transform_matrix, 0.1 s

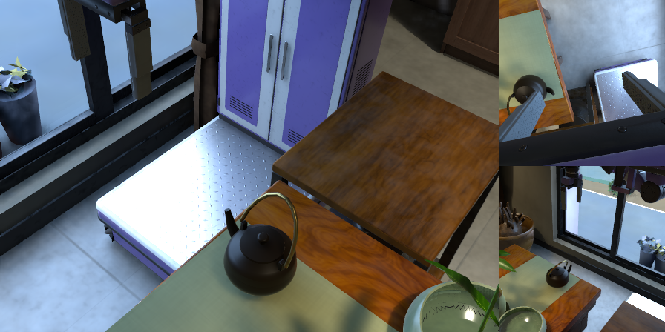R 629 297 356, 0 0 -100, 0 -100 0, 110. Camera 980 791 775, -57 -42 -71, -64 77 6
matrix: 1.000 -0.001 0.000 0.629 -0.001 -1.000 0.000 0.297 0.000 0.000 -1.000 0.356; gripper: 0.110

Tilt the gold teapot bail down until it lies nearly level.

matrix: 1.000 -0.001 0.000 0.628 -0.001 -1.000 0.000 0.297 0.000 0.000 -1.000 0.355; gripper: 0.070
